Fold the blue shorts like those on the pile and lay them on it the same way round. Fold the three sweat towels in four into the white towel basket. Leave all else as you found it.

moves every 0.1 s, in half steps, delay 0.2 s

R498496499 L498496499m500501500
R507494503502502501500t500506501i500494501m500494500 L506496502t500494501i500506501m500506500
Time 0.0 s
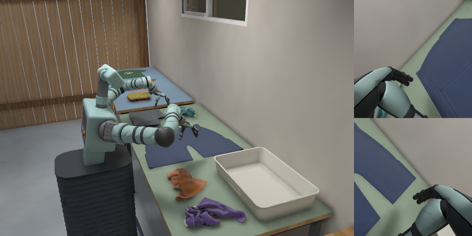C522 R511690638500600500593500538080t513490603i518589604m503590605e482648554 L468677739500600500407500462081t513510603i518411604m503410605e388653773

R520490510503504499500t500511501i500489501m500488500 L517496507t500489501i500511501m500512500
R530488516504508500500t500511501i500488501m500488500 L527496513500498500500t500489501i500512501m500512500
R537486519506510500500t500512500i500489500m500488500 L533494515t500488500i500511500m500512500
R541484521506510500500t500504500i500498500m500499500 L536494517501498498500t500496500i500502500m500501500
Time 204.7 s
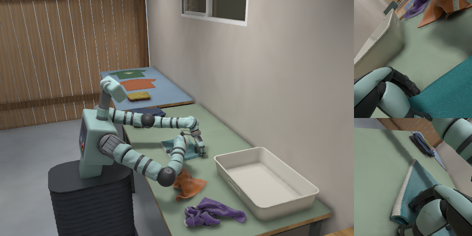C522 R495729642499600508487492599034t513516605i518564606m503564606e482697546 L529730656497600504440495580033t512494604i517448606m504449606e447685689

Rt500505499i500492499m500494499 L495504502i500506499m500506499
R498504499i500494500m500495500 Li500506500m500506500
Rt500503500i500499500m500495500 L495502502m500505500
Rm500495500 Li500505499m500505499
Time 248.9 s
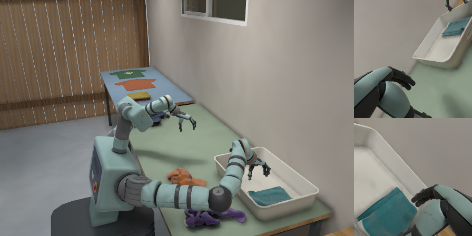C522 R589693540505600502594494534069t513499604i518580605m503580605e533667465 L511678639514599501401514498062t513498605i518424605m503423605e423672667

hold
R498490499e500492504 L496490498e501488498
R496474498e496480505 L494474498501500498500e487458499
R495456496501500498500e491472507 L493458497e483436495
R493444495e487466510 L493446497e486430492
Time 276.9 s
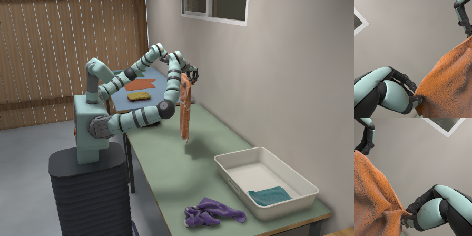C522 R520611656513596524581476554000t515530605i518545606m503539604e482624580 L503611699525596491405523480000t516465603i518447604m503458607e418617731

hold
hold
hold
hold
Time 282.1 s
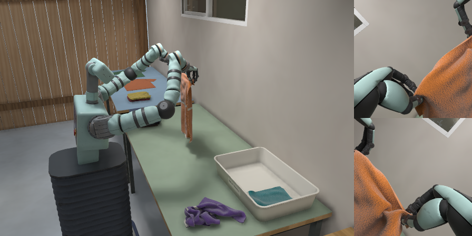C522 R520611656513596524581476554000t515530605i518545606m503539604e482624580 L503611699525596491405523480000t516465603i518447604m503458607e418617731

hold
hold
hold
hold
hold
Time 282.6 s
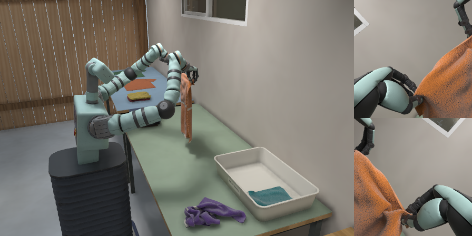C522 R520611656513596524581476554000t515530605i518545606m503539604e482624580 L503611699525596491405523480000t516465603i518447604m503458607e418617731

hold
hold
R510506506 L510502506
R524514516 L524508516
R530520521499500502500 L530516521502500501500
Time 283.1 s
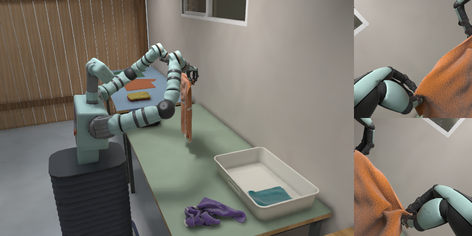C522 R520611656513596524581476554000t515530605i518545606m503539604e482624580 L503611699525596491405523480000t516465603i518447604m503458607e418617731

R532520522499500502500 L530520521
R529520520499500502500 L527520519500500500500
R524522516 L523522518499498502500
R519524516499498502500 L519524516499498502500
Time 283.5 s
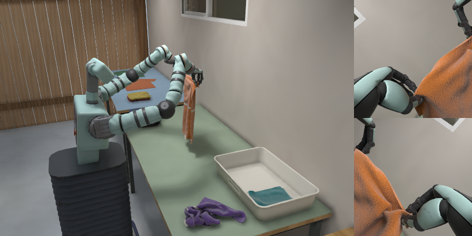C522 R528616661511597523581478554000t515530605i518545606m503539604e482626585 L510616704524597491404522481000t516465603i518447604m503458607e420619730

R516526513 L516528513499500502500
R510530513501500503500 L510530513498500504500
R503534508498500504500 L503532510498498504500
R488536502496500505500 L490534503498498504500
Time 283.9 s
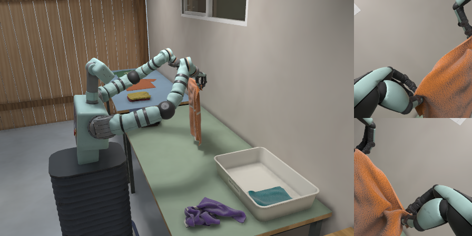C522 R532622665509597522581480555000t515530605i518545606m503538604e482628589 L515622708522597491404520480000t516465603i518447604m503458607e423622729

R476536497496500505500 L476536497500500506500
R463538491496500505500 L463540491501500509500
R454540486493500506500 L454540486501500509500
R452538485493500506500 L453538483501500509500
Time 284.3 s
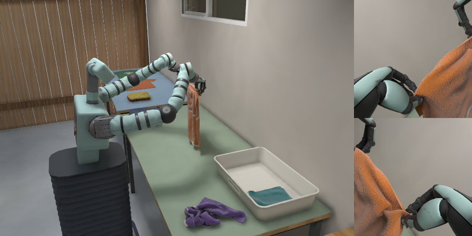C522 R529631665506598520582484555000t515530605i518545606m503538604e483633588 L512631708518598490403516479000t516465603i518447604m503458607e421627732

R455536484493500506500 L456536482501500509500
R456536482493500506500 L456536482501500509500
R454534481495500507500 L454534481501500509500
R452532480495500507500t502534482 L452532480501500507500
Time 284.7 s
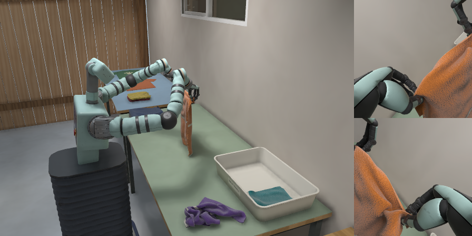C522 R519641662503599515582489556000t515530605i518545606m503538604e485639581 L502641705512599491403510479000t516465603i518447604m503458607e416631738

R452532480494500504500 L452532480501500507500
R453532483494500504500 L454532481500500506500
R454532481493500506500 L456532482500500506500
R455534484 L456534482501500507500
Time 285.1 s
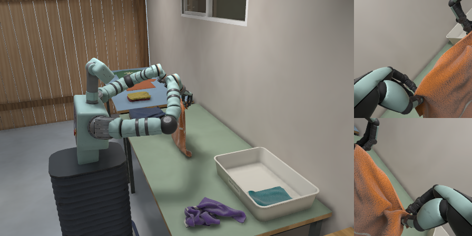C522 R509649658500599511583494556000t515530605i518545606m503538604e485642575 L492649701507599492402505479000t516465603i518447604m503458607e411632743

R459534483494498504500 L457534483501500509500
R461534484493500506500 L461534484501500509500
R463534485494500504500e499516491 L463534485501500507500
R462534487494500504500e499518493 L465534486501500507500
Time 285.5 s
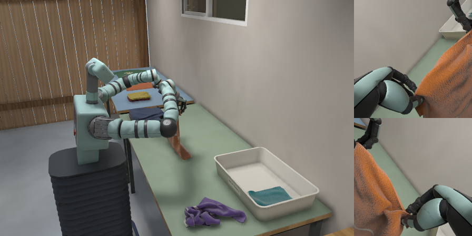C522 R500657654497600507583499556000t515530605i518545606m503538604e485644570 L482657697502600493402501479000t516465603i517447604m503458607e407634746

R464534488494500504500 L465534486501500507500
R468532487494498504500 L467532486501500507500
R470532488494498504500 L468532487501500507500t501475487
R472528489494500504500 L473528487502500505500
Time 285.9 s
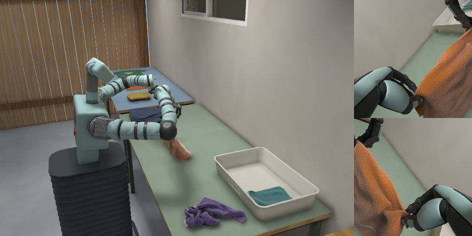C522 R492666651494600503583503556000t515530605i518545606m503538604e484647567 L475666694497600494402496479000t516465603i517447604m503458607e405635747

R474528489 L475528488502500505500
R476526490497500503500 L476526490502500505500
R477522493495500502500 L480522492502500505500
R479520494495500502500 L481520492
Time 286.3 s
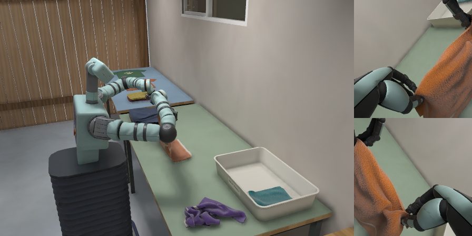C522 R486673649492600500583507556000t515530605i518545606m503538604e484649565 L469673691493600495403493479000t516465603i517447604m503458607e404637748

R483516493497498503500 L483516493500502504500
R491508496 L489508495
R496500498
hold
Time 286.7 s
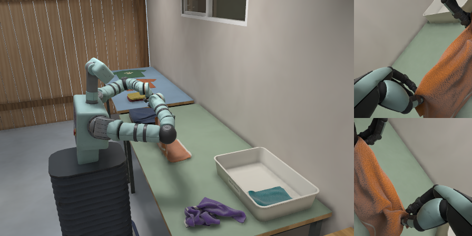C522 R483678647490599496582510556000t515530605i518545606m503538604e484650565 L465678690490599496403490480000t516465603i517447604m503458607e404638748

hold
hold
hold
hold
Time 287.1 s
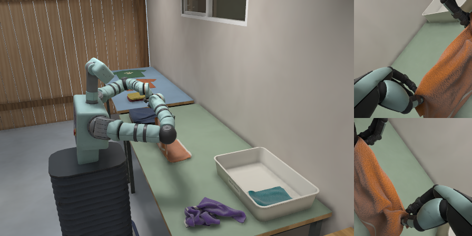C522 R483678647490599496582510556000t515530605i518545606m503538604e484650565 L465678690490599496403489480000t516465603i517447604m503458607e404638748

hold
hold
hold
hold
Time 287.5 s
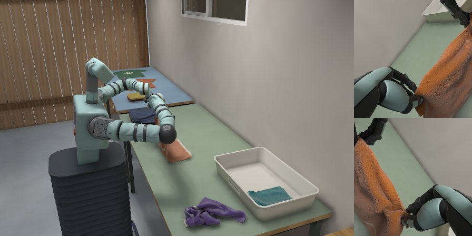C522 R483678647490599496582510556000t515530605i518545606m503538604e484650565 L465678690490599496403489480000t516465603i517447604m503458607e404638748

hold
hold
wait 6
R498506499499500502500 L498506499
R497516501497502503500 L497516501499498502500
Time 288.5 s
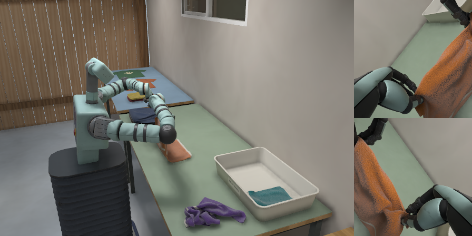C522 R483678647490599496582510556000t515530605i518545606m503538604e484650565 L465678690490599496403489480000t516465603i517447604m503458607e404638748

R497522501497502503500e499524508 L499522502498498504500
R499524502498500504500 L499524502
R501528503498500504500 L499528502498500504500
R501530503498500504500 L501530503498500504500
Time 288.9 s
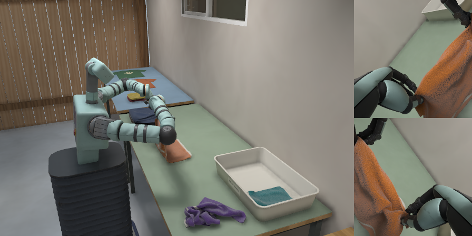C522 R482681647489599495583512555000t515530605i518545606m503538604e484653566 L465681690489599495403488479000t516465603i517447604m503458607e404640748

R501530503498500504500 L503530503498500504500
R505532504498500506500 L507532505498500506500
R511534505498500506500 L510534506498500506500
R517536507498500506500 L516534509498500506500e506536496
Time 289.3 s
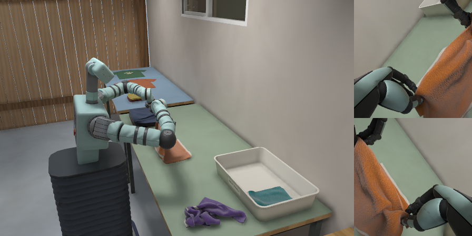C522 R483688648486599494582515555000t515530605i518545606m503538604e483658566 L466689691486599494403485479000t516465603i517447604m503458607e404645749

R520536508498500506500 L520534510498500506500
R522536509500500506500 L522536509498500504500
R522534509500500506500 L524534510498500504500
R522532509498500504500 L523534512498500506500
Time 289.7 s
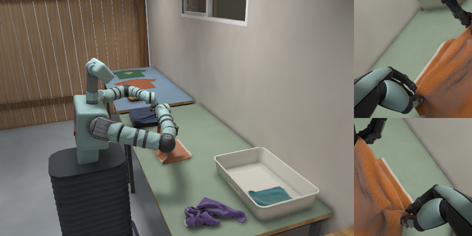C522 R487697650481598492581521554000t515530605i518544606m503538604e482664568 L470697693481598492404480480000t516465603i517447604m503458607e405652748

R523532512498500504500 L523534512498500506500
R525534512498500506500 L526532511498500506500
R526532511498500506500 L528532511498500506500
R527530509498500504500 L527530513498502504500
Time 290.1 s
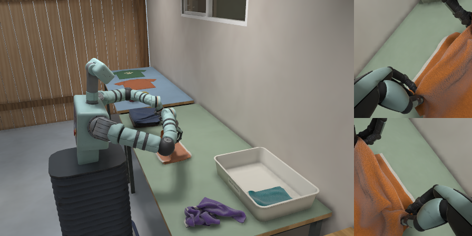C522 R492705653476597491580525554000t515530605i518544606m503538604e481669570 L475705696476597491405475480000t516465603i517447604m503458607e407657746

R524530510498500504500 L525528512498500504500
R522528509498500506500 L524528510498500504500
R523528507498502506500 L522528509498500504500
R522526509498502504500 L522526509498500504500
